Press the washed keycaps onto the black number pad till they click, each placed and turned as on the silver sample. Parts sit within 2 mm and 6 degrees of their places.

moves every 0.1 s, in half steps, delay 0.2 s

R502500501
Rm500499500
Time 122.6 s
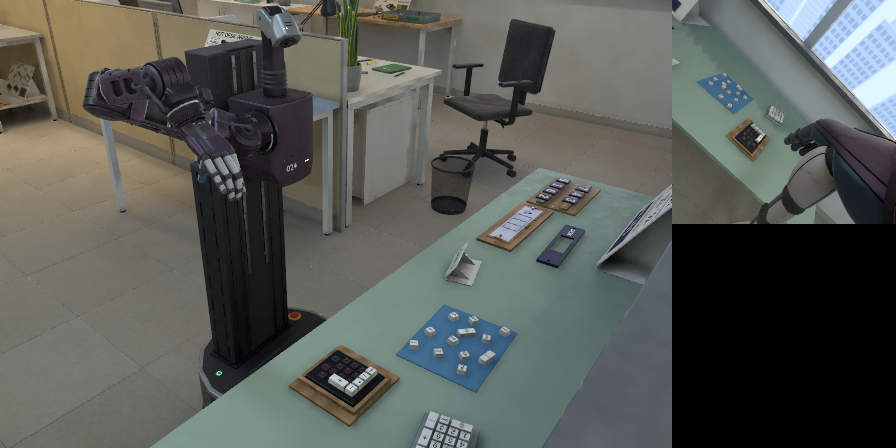C528 R449605477500600500580500441081t513490603i518589604m503590605r489590602l476588586e384580534

Ri498500500m500484499r500491501l500498501
Ri496500500m500463488r500464495l502480506
Ri496500500m501452468r502446473l505455497
Ri497500500m502463463r502455456l506448474
Rm502483472l504465460
Rr501496480
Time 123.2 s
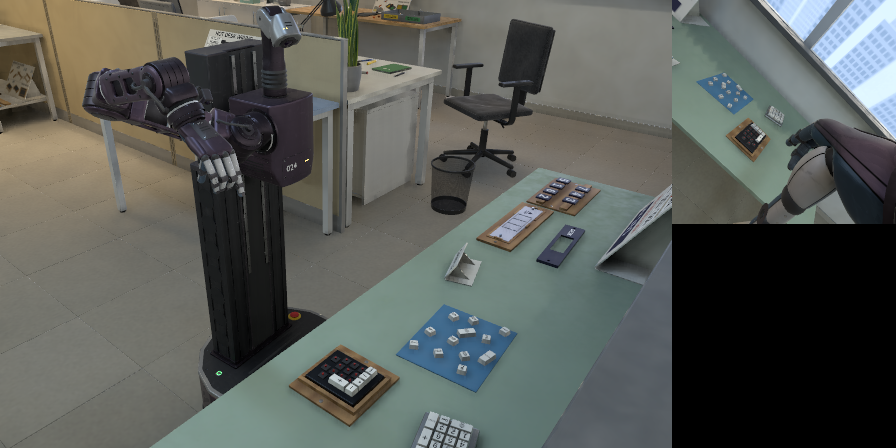C528 R449605477500600500581500441062t513490603i513589604m505538573r491534570l481536575e384580534

Rm500498494l500499487
Rm500500496r500500498l501500498
R503496502r500501496l500501498
R503486502r500500498l501500498e501488498
R502474501r500500498e500474500
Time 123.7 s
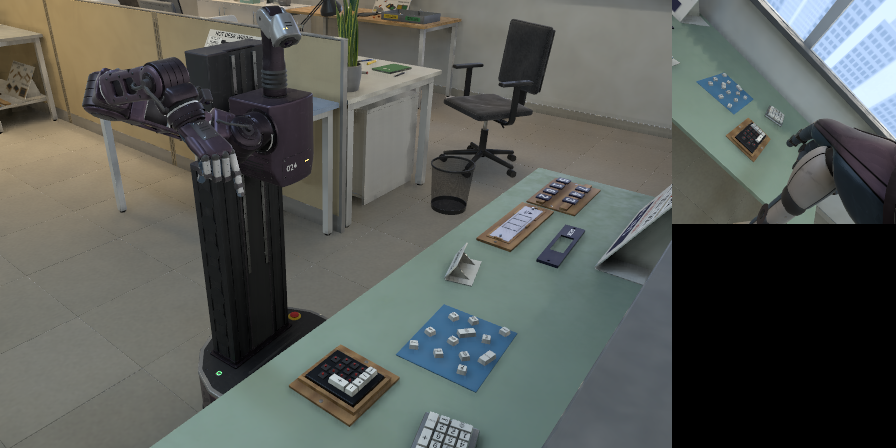C528 R449605477500600500581500441061t513489603i513589604m505537563r492533558l482532553e384580534

R502462501r500500499l500500499e500462497
R502450501e501454498
R503440502e504450498
R503446502e502454497
R503452500e500456497
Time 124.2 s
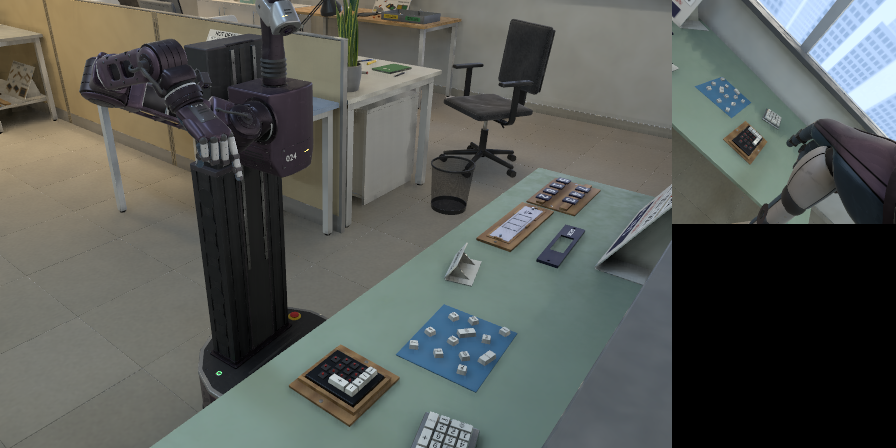C528 R449593477500600500581500441061t513489603i513589604m505537563r492534556l482533550e384571534

R503454500e500456497
R502452501e500454500
R503452502e500456500
R503456502e500458500
R502458501e500460497
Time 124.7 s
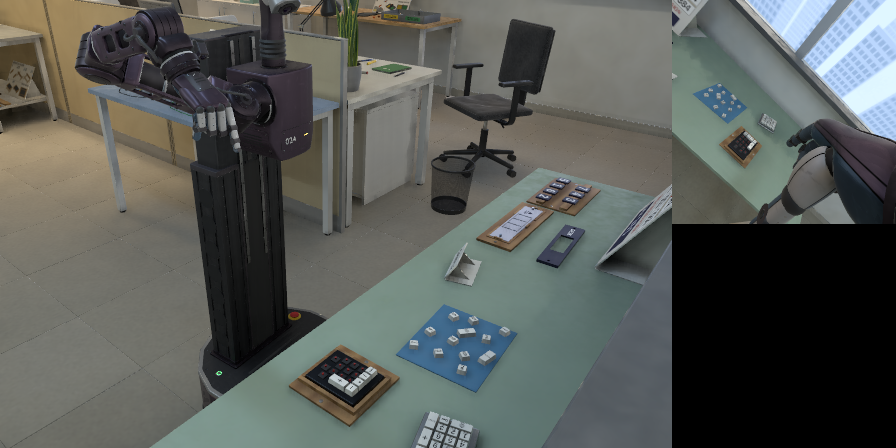C528 R449582477500600500581500441061t513489603i513589604m505537563r492534556l482533550e384559534

R502460501e498458499
R502456501e498456499
R503452502e500454500
R503454502e501456498
R503456500e501458498
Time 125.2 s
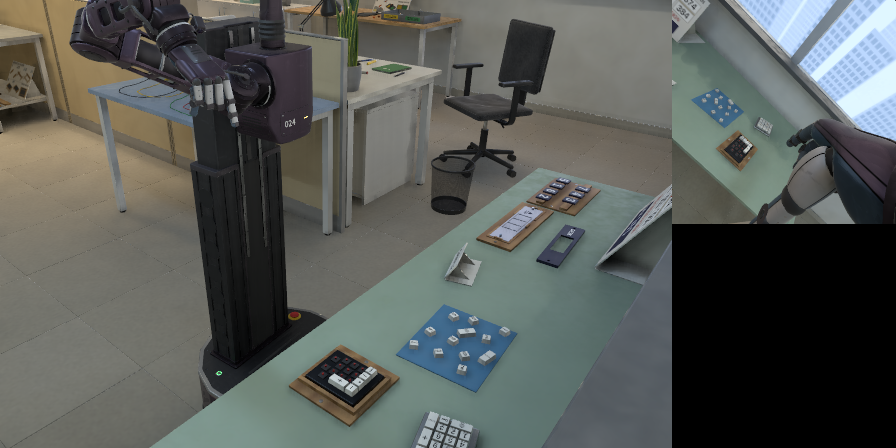C528 R449571477500600500581500441061t513489603i513589604m505537563r492534556l482533550e384548534

R503462500e498460499
R502472501e496466499
R503486502
hold
hold
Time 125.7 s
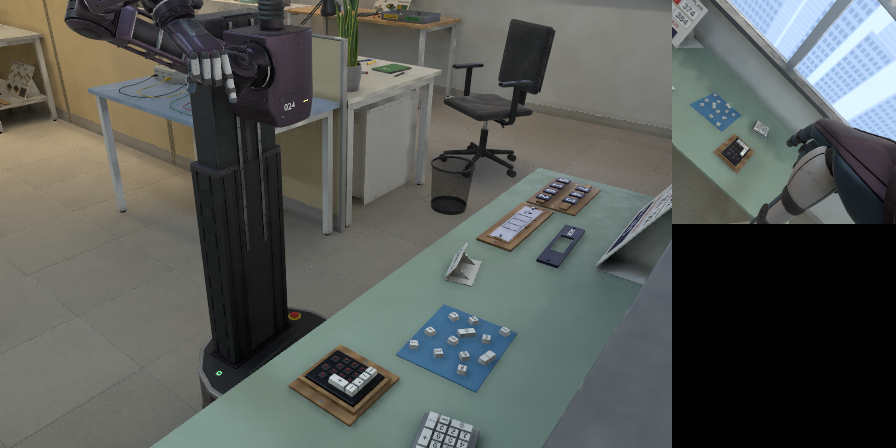C528 R449563477500600500581500441061t513489603i513589604m505537563r492534556l482533550e384539534

hold
hold
hold
B504497501
B511490502
B521482504
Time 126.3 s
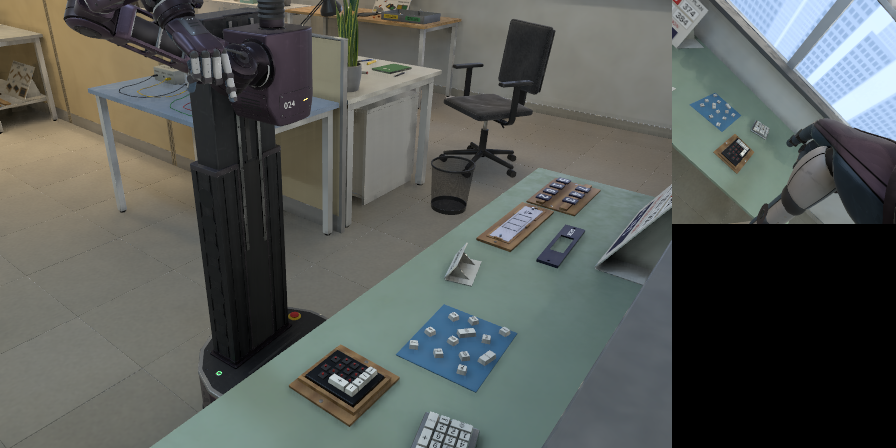C528 R449563477500600500581500441061t513489603i513589604m505537563r492534556l482533550e384539533

B531475506
R506504492 B539468508
B545463509
B549459510
B550458510
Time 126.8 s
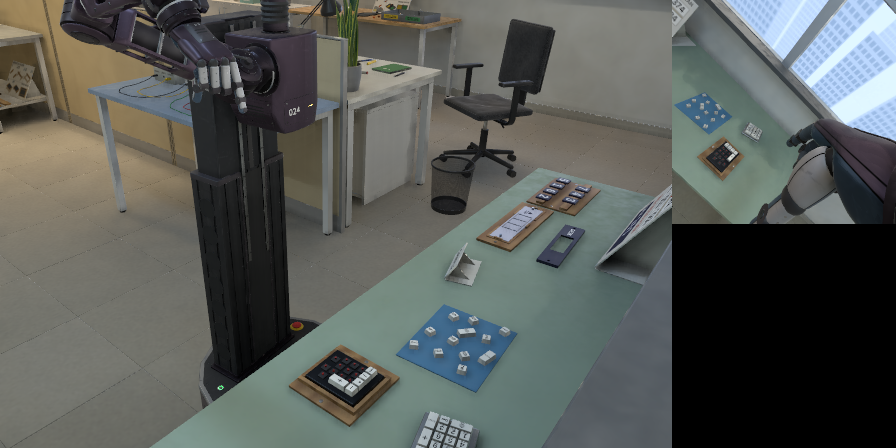C528 R458563455500600500582500443061t513489603i513589604m505537563r492534556l482533550e391539510

B552457510
B550459509
B545463509
B538468508
B531474506
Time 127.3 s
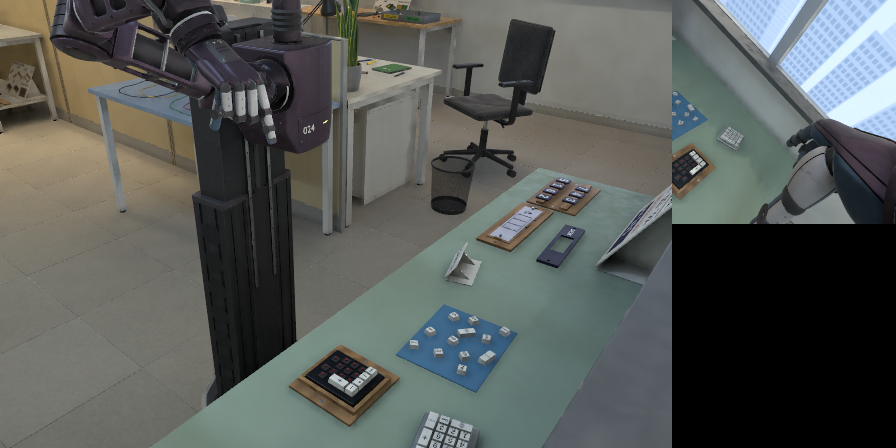C528 R472564422500600501584500446061t513489603i513589604m505537563r492534556l482533550e403539476

B523481504
B513489503
hold
hold
hold
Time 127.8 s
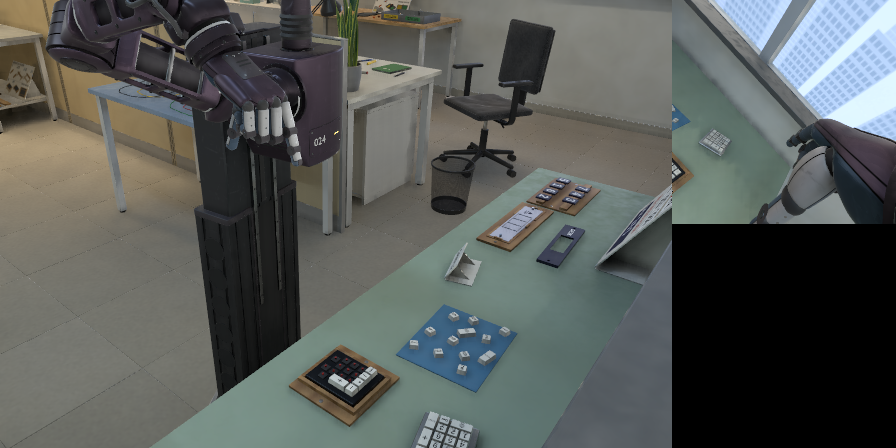C528 R478564410500600501585500447061t513489603i513589604m505537563r492534556l482533550e408539462

hold
hold
hold
hold
hold
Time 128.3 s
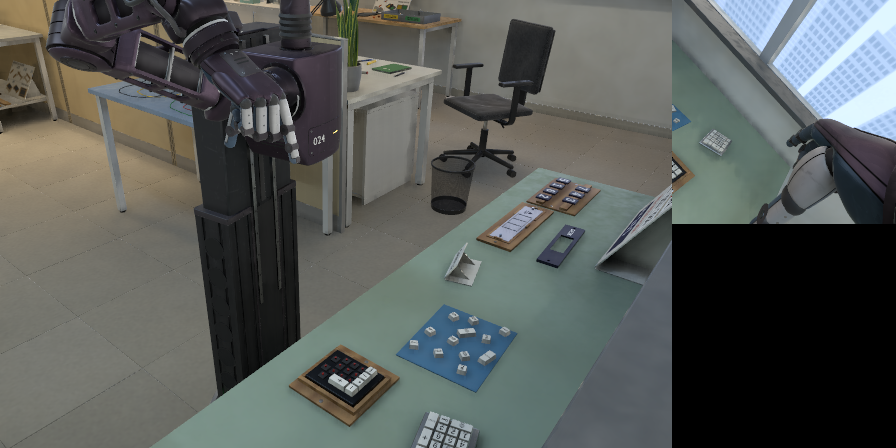C528 R477563410500600500585500447061t513489603i513589604m505537563r492534556l482533550e408539462

hold
hold
E499501
E493515
E483539
E474560
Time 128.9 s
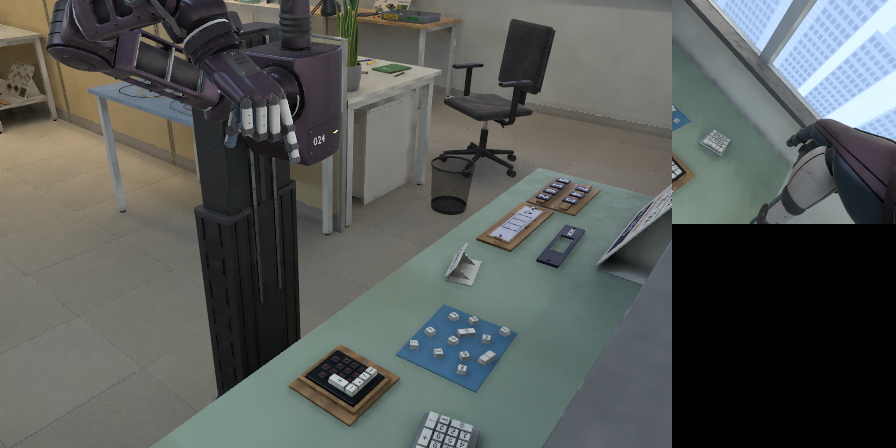C528 R477563411500600500585500447061t513489603i513589604m505537563r492534556l482533550e408539462

E473564
E480546
hold
hold
hold
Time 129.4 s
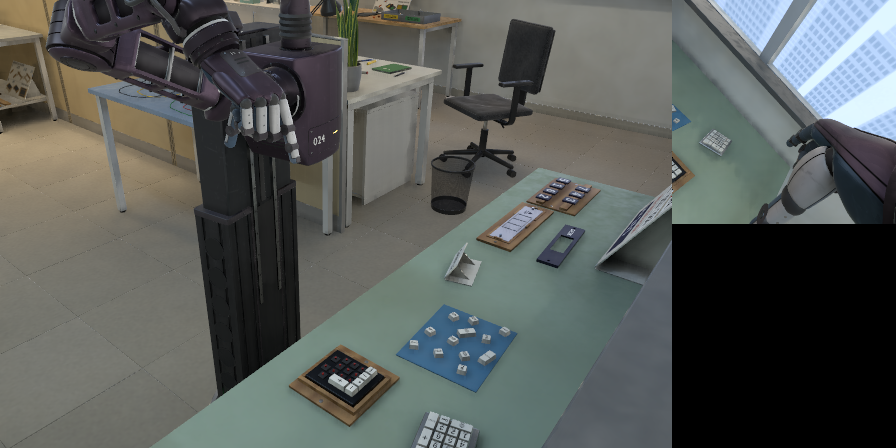C528 R477563411500600500585500447061t513489603i513589604m505537563r492534556l482533550e408539462

hold
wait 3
R504506500
R508522495503496499500
R515546491507490497500
R526572486510486495500
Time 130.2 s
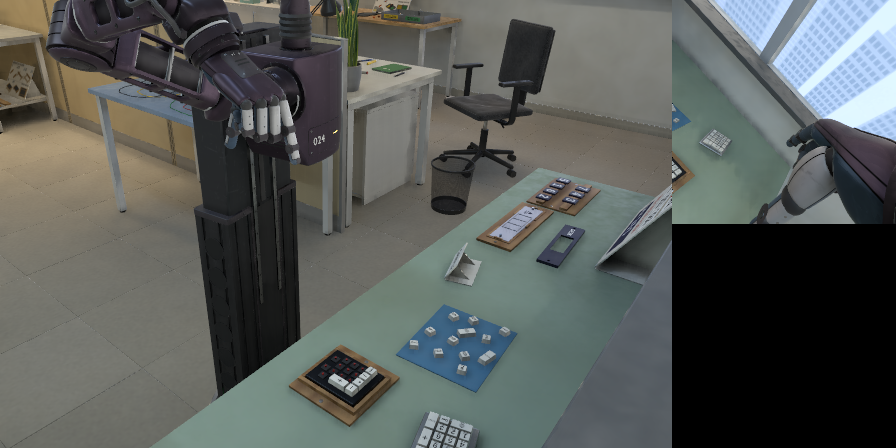C528 R478565411500600501585500448061t513489603i513589604m505537563r492534556l482533550e408540461

R539598487512480493500
R555620495514472493500e516580441
R576638511514464493500e530594431
R598648529514458493500e545596429
R619652552512450493500e565596428
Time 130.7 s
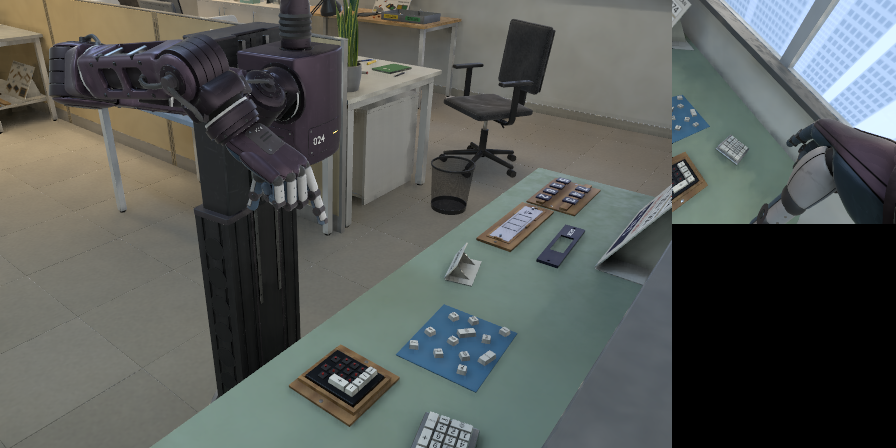C528 R488590409505599512594500466061t513489603i513589604m505537563r492534556l482533550e412556449

R633650581508444491500e580594430
R641638607504438491500e598590437
R639628632501432491500e614582445
R628612649497428491500e626562455
R613596658492428490500e633544467
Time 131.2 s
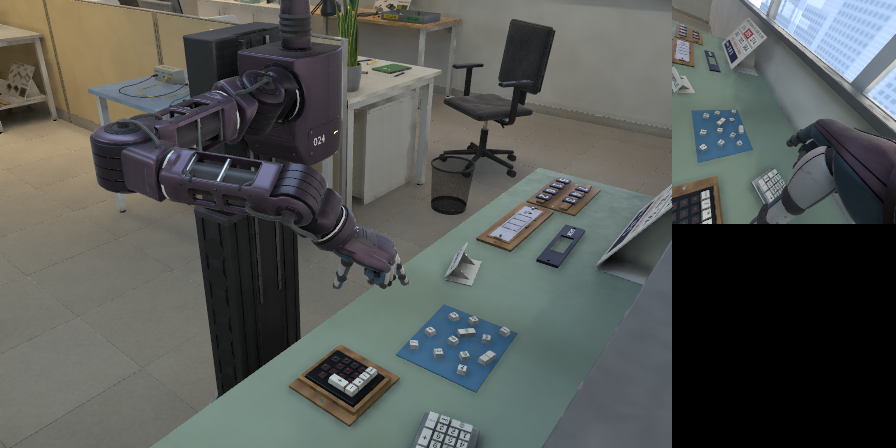C528 R520626430503598521599494515061t513489603i513589604m505537563r492534556l482533550e433579432

R590582660489428491500e633530478
R566568652488430490500e625520490
R546556636486436489500e613506499
R527548617485444490500e601500505
R513540594485452493500e583494508
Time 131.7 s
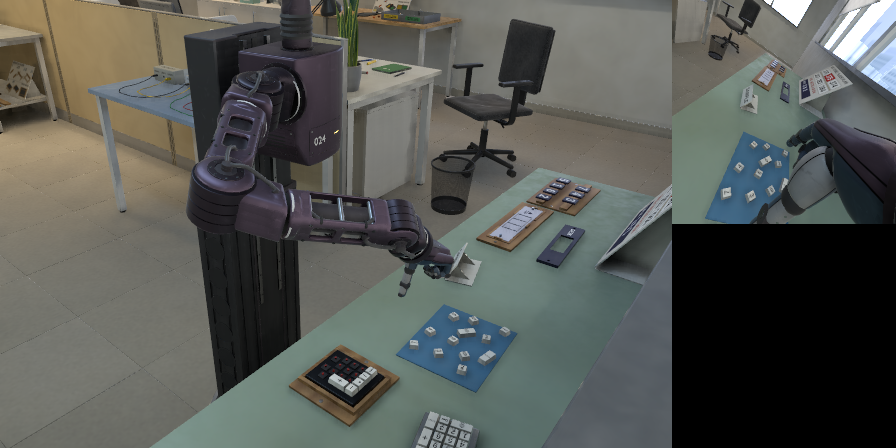C528 R542646467499599513571492570061t513489603i513589604m505537563r492534556l482533550e466587427

R504532571489460495500e567492510
R501522550492470495500e547492509
R498512532495482497500e533490507
R497504515498492499500e512498503
R498500506e502502501
